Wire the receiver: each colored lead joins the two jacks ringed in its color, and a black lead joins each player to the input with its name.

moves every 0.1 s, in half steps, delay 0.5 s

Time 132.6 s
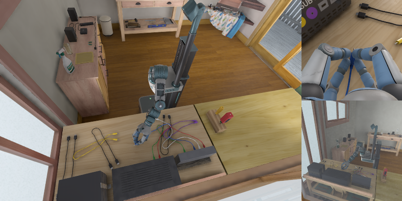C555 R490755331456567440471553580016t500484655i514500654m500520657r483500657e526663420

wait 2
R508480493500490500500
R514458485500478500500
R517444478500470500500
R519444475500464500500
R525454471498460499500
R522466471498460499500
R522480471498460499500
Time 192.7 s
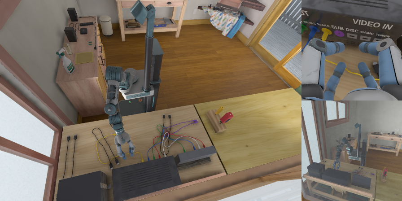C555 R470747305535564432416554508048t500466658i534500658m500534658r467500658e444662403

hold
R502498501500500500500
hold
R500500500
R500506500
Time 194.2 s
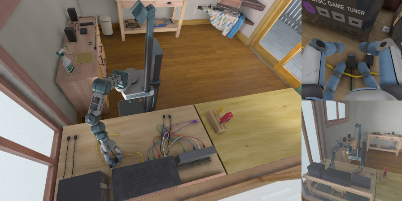C555 R454762300545564438416554496048t500466658i534500658m500534658r467500658e430676395

R500504500r506500499
Rt500501500i498500500m500495499
R500504500
hold
hold
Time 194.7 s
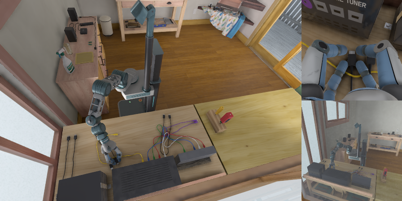C555 R454765300544564438416554496031t500475656i524500655m500526656r475500656e430678394

hold
R500480500
R500456500
R500442500
R500450503
R500470500
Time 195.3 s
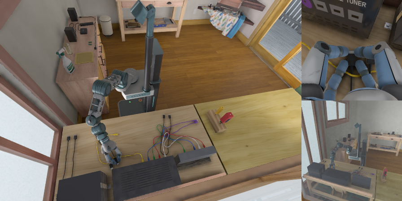C555 R454765300544564437416554496028t500478656i520500655m500525656r476500656e430679394

hold
hold
hold
hold
hold
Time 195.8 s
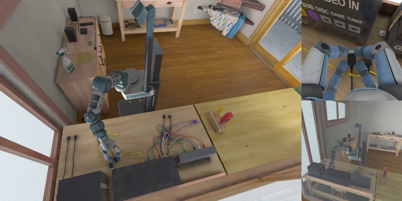C555 R454754300544564438416554496028t500478656i520500655m500525657r475500657e431673397

hold
hold
hold
R516474502500506500500
R534448505500514500500
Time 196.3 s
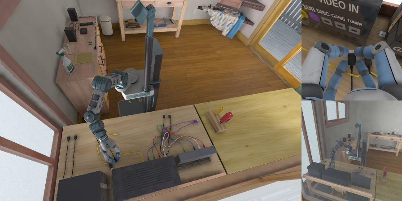C555 R454754300544564438416554496028t500478656i520500655m500525657r475500657e431673397

R560440508502524501500
R575452507502532501500
R588482507502538501500
R588510510502538501500
R574532509502532501500
R552540504500524503500
R526528502499514502500
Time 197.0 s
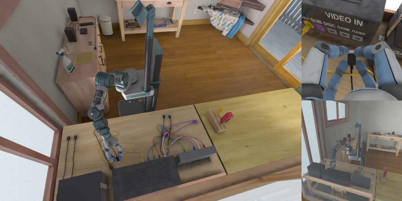C555 R460746301539564434416554504028t500478656i520500655m500525657r475500657e439664402

hold
hold
hold
hold
R500500500
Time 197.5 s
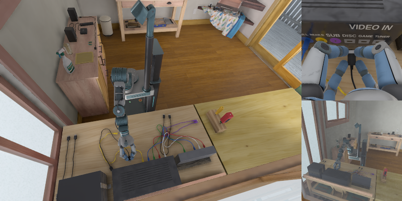C555 R480749302517565426421554529028t500478656i520500655m500525657r475500657e463659404

hold
hold
hold
hold
hold
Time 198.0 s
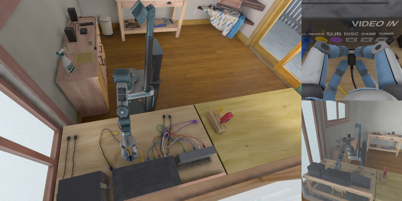C555 R480750302516565426421554529028t500478656i520500655m500525657r475500657e463659404

R503502490
R505504481
R505504476
R503504480
R501502488498500499500
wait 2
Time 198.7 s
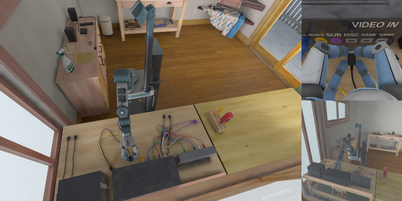C555 R480750300517565426421554529028t500478656i520500655m500525657r475500657e464660402

hold
hold
hold
hold
hold
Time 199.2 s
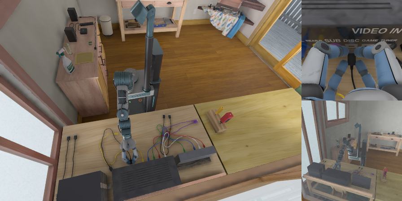C555 R481751298517564425421554529028t500478656i520500655m500525657r475500657e464662400

R500496497
R500492497
R501492498
hold
hold
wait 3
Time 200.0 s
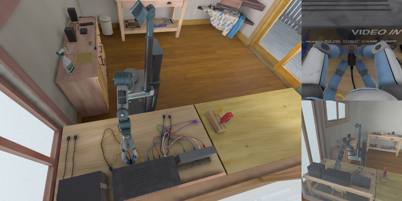C555 R481750297517564425421554529028t500478656i520500655m500525657r475500657e464662401

hold
R501500496
R502500491
R503502490
R502500491
R500500493
R502500494
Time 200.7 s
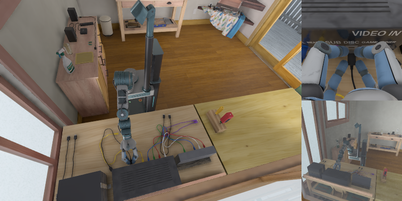C555 R481750297517564425421554529028t500478656i520500655m500525657r475500657e464661401

hold
hold
hold
hold
hold
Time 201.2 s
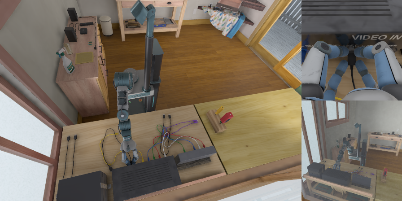C555 R481750295517564425421554529028t500478656i520500655m500525657r475500657e464663399

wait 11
R500498500487500497500t500503499i496500499m500492497r509500497
R499496502475500496500t500510496i486500493m500481491r520500491
R499496502472500494500t500517491i475500485m500469483r531500483
R500496497476498495500t500517490i475500483m500466479r534500479
R502496491485498496500t500509494i485500490m500469481r531500481
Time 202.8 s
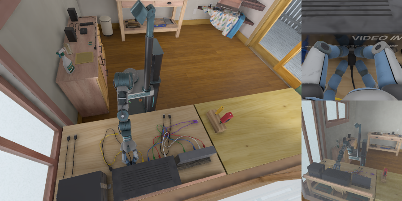C555 R482750295517565425421554529028t500478656i520500655m500525657r475500657e465663399

R505496486t500502499i496500498m500476487r524500487
R507496485t500496502i504500503m500485493r516500493
R508498483t500490505i513500507m500494498r507500498
R508500483t500489505i516500507m500498500r502500500
R508500483t500495502i509500503m500493497r507500497
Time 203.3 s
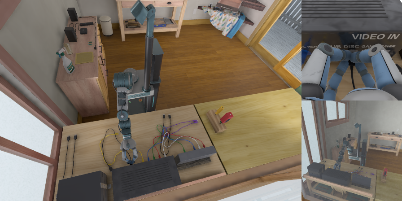C555 R482749295519550416423561519015t500489651i506500648m500523656r478500656e463664398

Rt500505498i492500495m500481491r519500491
R508502483t500513493i477500486m500470483r530500482
Rt500515491i475500484m500467480r534500479
R508500486t500511493i483500489r533500480
Rt500508496i489500493m500469482r531500482
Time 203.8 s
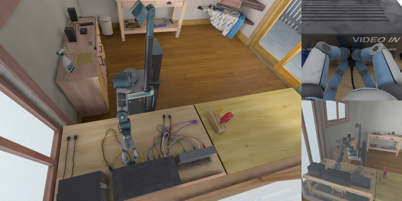C555 R482749293520550415423561518024t500482654i518500654m500524657r476500657e463665397

Rt500507496
Rr530500482
Rt500507496i490500494m500470483r530500483
R505500486t500505497i492500495m500471484r529500484
R503500490t500500499i499500499m500479489r521500489
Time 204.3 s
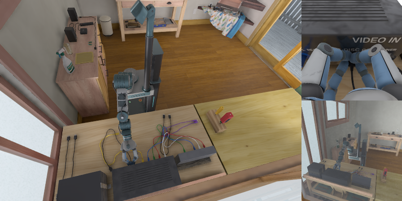C555 R482749293519550416423561519015t500488651i506500648m500523655r478500656e464665397

R502500491t500489504i513500505m500494497r506500497
R501502496t500482507i523500509m500505502r494500502
R500502497t500484506i523500508m500507502r493500502
R500502497t500486505i515500505m500507502r493500502
R500500500t500486505i511500504r494500502
R496500522t500486505i511500504m500501500r495500501
R492496547500500500500t500486504i511500504
R488484556510500503500t500494502i504500502m500499500r500500499
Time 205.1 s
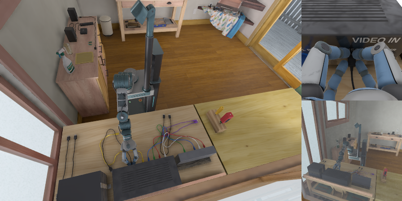C555 R482749293520549415423562518027t500480654i520500654m500526656r474500657e463665397

R487466550521500506500t500503499i499500500r502500499
R490460543525500507500t500506498i497500499
R491462538525500507500i497500499
R495476524518500503500r501500500
R497490510t500501500
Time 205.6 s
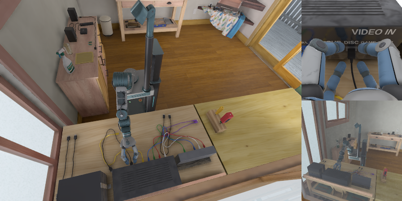C555 R480748301519551416423561519047t500464659i533500658m500530657r468500658e462660402

hold
hold
R500498500
R501506496t500505500i495500500m500495500r505500500
R504520488502500501500
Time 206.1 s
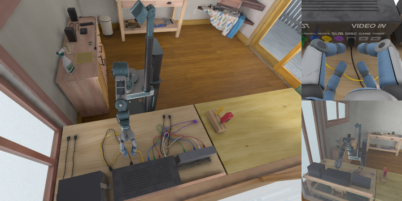C555 R478741309517564425421554528041t500470657i530500657m500530657r470500657e462653412

R505534481
R507546475503500500500t500505498i492500497m500492497r507500497
R505546476t500501500i499500500m500499500r501500500
R506538482
R504528488
R502520491
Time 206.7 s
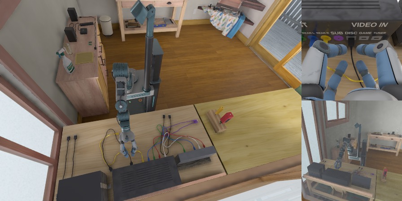C555 R479744307517565426421554529033t500474657i526500657m500526657r474500657e462654411

R500514493t500505500i496500500m500496500r504500500
R501510496
R502506497t500505500i495500500m500495500r504500500
Rt500503500i496500500m500496500r504500500
R501500496t500505498i493500497m500493497r507500497
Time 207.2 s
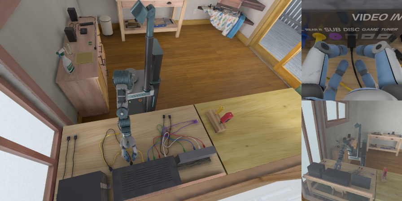C555 R480754302517566426421554529029t500476657i524500657m500524657r476500657e463661401

R500498493t500511495i484500492m500484492r516500492
R503498487i483500491m500485492r515500492
R505496484t500512494i482500491m500487494r512500494
R505498486t500505497i491500495m500494497r505500497
R507494485t500505497i490500495r506500497
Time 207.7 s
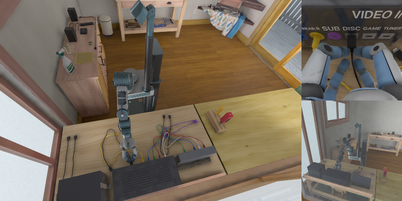C555 R480756301517566426421554529019t500481658i520500657m500519657r481500657e464662400

R507496480
R507496480t500506498m500493496r507500497
R509496479t500507497i488500494m500491495r509500495
Rt500508497i486500493m500490494r510500494
Rt500507497i487500494r510500495
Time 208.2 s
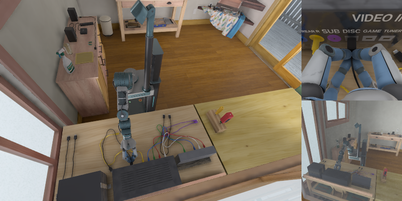C555 R481755300517566427421553530004t500487654i513500654m500510653r490500653e464663399

R509498479i488500494m500491495r509500495
hold
Rt500506498i489500495m500492496r508500496
R506498482t500501499i494500497m500498498r502500498
R504498488t500493502i505500501m500508502r492500502
R502500491t500487503i512500503m500515504r485500504
R500500493t500486504i514500504m500515504r485500504
R501500496t500485505i515500505
R500496497t500484505i516500505
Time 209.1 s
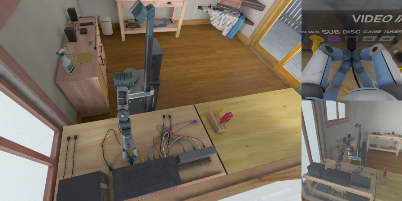C555 R481755300517566427421553530004t500487654i513500654m500510653r490500653e464663399

R500488503t500484505i516500505
R500476510t500483505i503500501
R499458517497500500500t500485505i497500499
R494448528497500500500t500501500i495500499
R491442536t500507498i496500499
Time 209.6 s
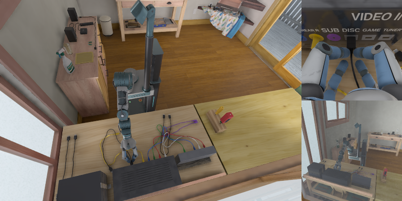C555 R481756300517566427421553530026t500481654i526500657m500526657r474500657e464663400

R492450534t500509498
R496470522
hold
hold
hold
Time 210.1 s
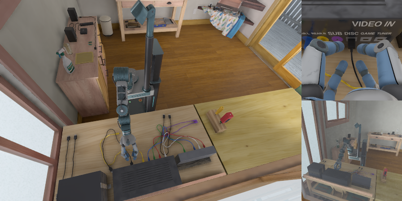C555 R480746305517564425421554528041t500466659i528500658m500526657r474500657e463657406

hold
R477506490500494500500t500492500i507500500m500508500r492500500
R455514480500490500500
R430520469500486500500
R424518465500482500500
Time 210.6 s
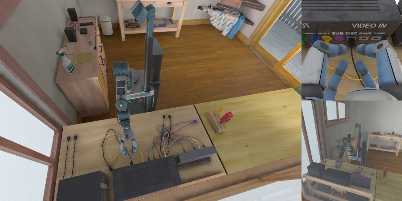C555 R479741309517564425421554528033t500474658i527500658m500526657r474500657e462653412

R418516463498480499500
R415518463500482497500
R417526464500482497500
R424532465500482500500
R438536473500486500500
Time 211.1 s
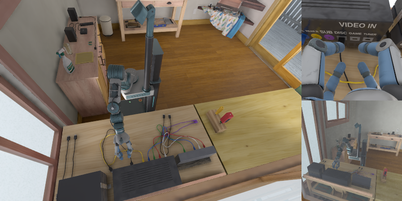C555 R467745303524565428418553521049t500466658i533500658m500534657r466500657e451658406

R456530482498490499500
R479518491
hold
R500500500
hold
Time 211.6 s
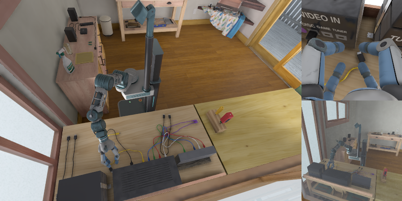C555 R449751295534565432416554509049t500466658i534500658m500534657r466500657e435669399

hold
hold
hold
R503500500
hold
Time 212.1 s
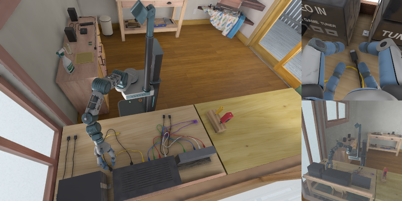C555 R445754293537564433416554506049t500466658i534500658m500534657r466500657e430676396

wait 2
R488504493503500502500t500506500i495500500m500494500r505500500
R478508486506498505500m500490500r510500500
R481508488i495500500m500495500
R494504495t500506500i495500500m500495500r504500500
Ri495500500m500497500r503500500
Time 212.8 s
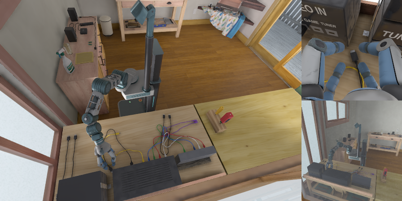C555 R445754293537564433416554506049t500466658i534500658m500534657r466500657e430676396

Rt500503499i496500499m500495499r504500499
Rt500508496i487500494m500486494r514500494
R500506500t500501500i498500500m500499500r501500500
R500516500
R500528500
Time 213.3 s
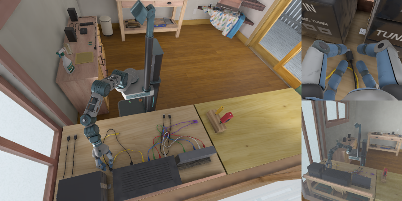C555 R442755291536567435415552507034t500473658i528500658m500527658r474500657e429679394

R502534501
R502536501
R502530501
R499522502t500505500i495500500m500496500r504500500
R499512502
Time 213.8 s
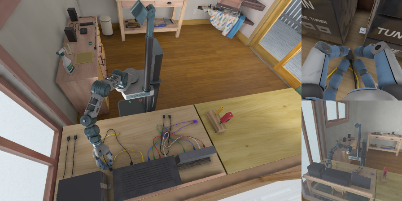C555 R442759291536567435415552507026t500477657i522500657m500522657r478500657e428681393

R497510500t500505500m500495500r503500501
R498510499t500505500i495500500m500495500r502500501
Rt500505500i495500500m500496500r501500502
R498510499t500505500i495500500m500496500r501500502
Rt500505500i495500500m500495500r501500502
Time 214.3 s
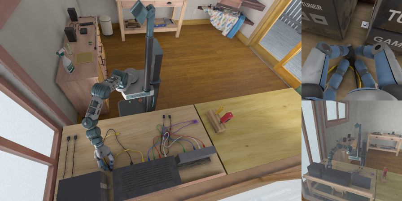C555 R443765291536567435415553507024t500479658i521500657m500522657r480500656e428684392

Rt500505500i495500500r502500502
Rt500506500i495500500m500495500r502500502
Rt500506499i495500500m500495500r503500501
Rt500507499i494500500m500494500r504500501
Rt500508498i493500499m500493499r505500500
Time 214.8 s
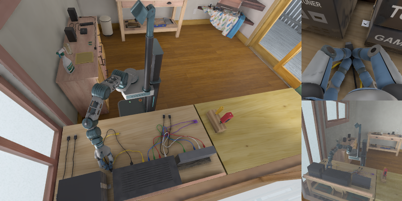C555 R443766291536567435415553507009t500487658i514500657m500515657r488500656e428685391

Rt500509498i492500498m500496498r506500499
R498508499i490500498r508500499
hold
Rt500508496i492500497m500495498r507500498
Rt500512494i488500493m500489495r509500494
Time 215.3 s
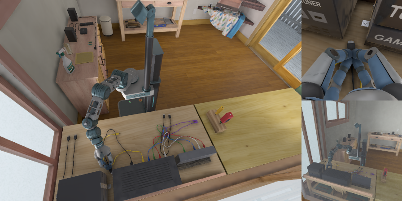C555 R443766291536567435415553507004t500489660i511500660m500513660r489500659e428685392

Rt500515492i483500490m500484492r514500491
Rt500516492i482500490m500483492r516500491
Ri482500490
Rt500514494i485500492m500487494r512500494
Rt500514493m500486493r513500493
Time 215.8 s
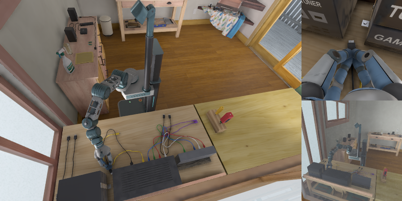C555 R442766291536566435415553507005t500490661i510500661m500514659r490500660e428685392

Rt500515492i483500491m500485492r514500492
Rt500516492i482500490m500484492r516500492
hold
hold
hold
Rr516500491
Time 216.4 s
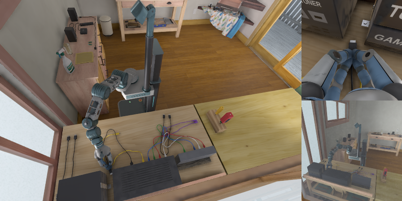C555 R443766291536567435415553507003t500490661i509500661m500513659r491500660e428685392

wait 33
R487504507502504501500
R475502519502506501500
R462504534500510500500
R453506542500510500500
R458506538502510501500
R467506530503508500500
R480508520
hold
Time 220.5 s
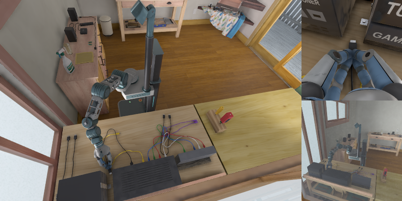C555 R440766293534567434415552509003t500490661i509500661m500513659r491500660e426682394

hold
R495506504
hold
hold
Rt500515492i483500490r515500491
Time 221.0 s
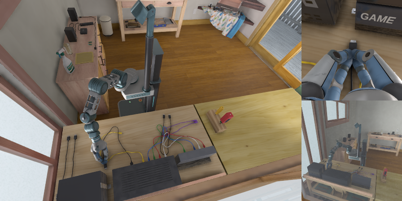C555 R433766300531566432416553514003t500490661i509500661m500513659r491500660e423678397

Rt500507494i491500493m500491494r507500494
Rt500493498i506500497m500503497r494500497
Rt500487497i516500499m500511498r486500498
Rt500490497i513500498m500512499r485500499
Rt500491499m500512500r483500501
Rm500511502r484500503
Rm500510502r484500504
Rt500499500m500510503r484500505
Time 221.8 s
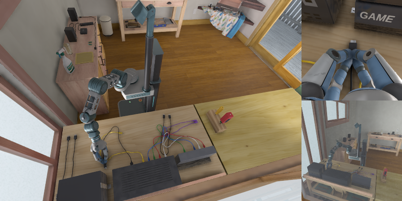C555 R432766300531567432416553514005t500489660i511500659m500513658r490500658e423678397

Rm500510503r484500505
R499506504r484500506
R499492504m500509504r483500506
R500474503r483500506
R500454503m500505503r486500505
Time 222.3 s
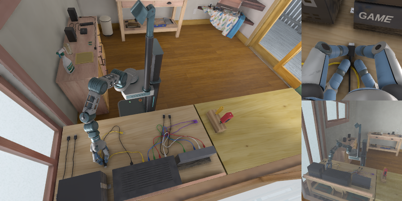C555 R432765300530566432416553514026t500476658i523500657m500522655r481500654e423678397

R502440501m500496500r496500502
R500446500m500494499r508500499
R500460500m500493498r512500497
R500480500
R500492500r506500498
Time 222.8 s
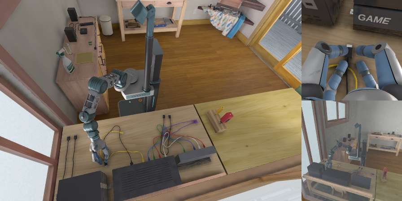C555 R432763300530567432416553515034t500476658i523500657m500530658r470500658e424676398

hold
hold
hold
hold
hold
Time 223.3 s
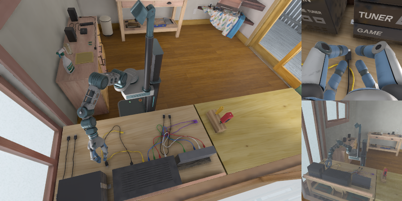C555 R432752301530567432416553515029t500476658i523500657m500524658r474500658e425670402

R499502502
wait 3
R518508486496492499500t500493500i507500500m500507500r493500500
R534516475492484497500t500490500i511500500m500510500r490500500
R530516480494486498500r491500500
Ri506500500
hold
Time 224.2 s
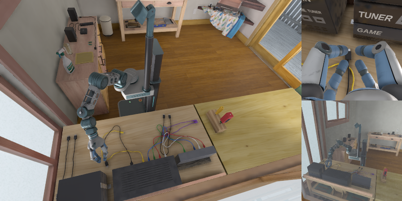C555 R432752301530567432416553515029t500476658i523500657m500524658r476500658e425670402

hold
hold
R500510497500502500500
R501522496500504500500
R501534496500506500500
